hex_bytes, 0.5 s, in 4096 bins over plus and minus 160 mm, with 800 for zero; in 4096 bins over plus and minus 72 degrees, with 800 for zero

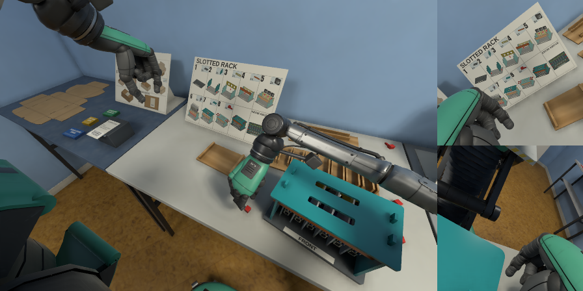R 54 437 229, 0 100 0, -73 0 -68, 15, tips 15 26 124, 15 68 125, 6 43 74, -10 40 66, -21 39 60. L -170 165 360, 0 100 -2, -47 -1 -89, 19, tips 15 -23 124, 15 -71 125, 7 -43 74, -10 -40 66, -21 -39 60. Base. Head 28 37. Camera 1290, -4 69 72, 100 6 0

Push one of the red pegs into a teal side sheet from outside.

8307F499D7F57F77F1E048028268007F57E7801800800800800800800800800800800800800800800800CCE800800800800800800800800800800800800800800800800800800800800
